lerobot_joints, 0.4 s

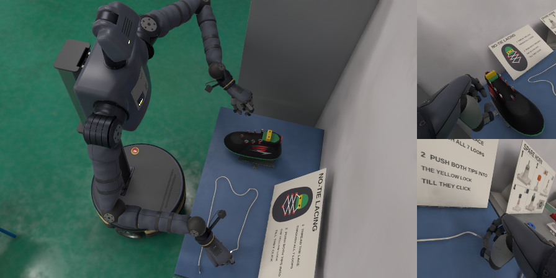R joints 5 31 -3 92 6 -56 53, 561 -419 18, 24 10 -97, 76 -64 12, 0, tips 18 37 106, 19 52 108, 7 44 63, -10 42 56, -21 42 51. L joints 64 63 -94 125 -1 -36 93, 506 142 166, 31 -34 -89, -88 25 -41, 6, tips 17 -32 107, 18 -62 107, 7 -44 74, -10 -40 66, -22 -39 59. Torso joints 758. Base. Camera 519 -817 1637, -8 48 -87, 97 23 4
{"right_j1.pos": 5.3, "right_j2.pos": 30.5, "right_j3.pos": -2.8, "right_j4.pos": 92.1, "right_j5.pos": 6.4, "right_j6.pos": -56.3, "right_j7.pos": 53.5, "right_grip.pos": 0, "right_thumb_x.pos": 17.6, "right_thumb_y.pos": 37.3, "right_thumb_z.pos": 105.8, "right_index_x.pos": 19.2, "right_index_y.pos": 52.1, "right_index_z.pos": 108.1, "right_middle_x.pos": 6.6, "right_middle_y.pos": 44.3, "right_middle_z.pos": 63.2, "right_ring_x.pos": -10.3, "right_ring_y.pos": 41.9, "right_ring_z.pos": 56.4, "right_little_x.pos": -21.5, "right_little_y.pos": 41.5, "right_little_z.pos": 51.1, "left_j1.pos": 63.9, "left_j2.pos": 63.1, "left_j3.pos": -94.5, "left_j4.pos": 124.5, "left_j5.pos": -0.5, "left_j6.pos": -36.5, "left_j7.pos": 93.0, "left_grip.pos": 6, "left_thumb_x.pos": 17.4, "left_thumb_y.pos": -32.1, "left_thumb_z.pos": 106.8, "left_index_x.pos": 18.1, "left_index_y.pos": -62.1, "left_index_z.pos": 107.4, "left_middle_x.pos": 6.6, "left_middle_y.pos": -43.7, "left_middle_z.pos": 73.9, "left_ring_x.pos": -9.7, "left_ring_y.pos": -40.2, "left_ring_z.pos": 65.7, "left_little_x.pos": -21.6, "left_little_y.pos": -38.9, "left_little_z.pos": 59.3, "t1.pos": 758.4, "forward.pos": 0.0, "left.pos": 0.0, "turn_left.pos": 0.0}

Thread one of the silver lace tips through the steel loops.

{"right_j1.pos": 2.3, "right_j2.pos": 36.9, "right_j3.pos": -4.9, "right_j4.pos": 99.9, "right_j5.pos": 16.9, "right_j6.pos": -52.0, "right_j7.pos": 44.5, "right_grip.pos": 0, "right_thumb_x.pos": 17.8, "right_thumb_y.pos": 41.0, "right_thumb_z.pos": 104.3, "right_index_x.pos": 20.1, "right_index_y.pos": 47.6, "right_index_z.pos": 105.1, "right_middle_x.pos": 6.5, "right_middle_y.pos": 44.2, "right_middle_z.pos": 63.4, "right_ring_x.pos": -10.1, "right_ring_y.pos": 42.6, "right_ring_z.pos": 57.0, "right_little_x.pos": -21.4, "right_little_y.pos": 41.5, "right_little_z.pos": 52.2, "left_j1.pos": 63.9, "left_j2.pos": 63.1, "left_j3.pos": -94.5, "left_j4.pos": 124.5, "left_j5.pos": -0.5, "left_j6.pos": -36.5, "left_j7.pos": 93.0, "left_grip.pos": 6, "left_thumb_x.pos": 17.5, "left_thumb_y.pos": -32.2, "left_thumb_z.pos": 106.8, "left_index_x.pos": 18.0, "left_index_y.pos": -62.1, "left_index_z.pos": 107.4, "left_middle_x.pos": 6.6, "left_middle_y.pos": -43.6, "left_middle_z.pos": 73.9, "left_ring_x.pos": -9.8, "left_ring_y.pos": -40.1, "left_ring_z.pos": 65.8, "left_little_x.pos": -21.0, "left_little_y.pos": -38.8, "left_little_z.pos": 59.3, "t1.pos": 758.4, "forward.pos": 0.0, "left.pos": 0.0, "turn_left.pos": 0.0}
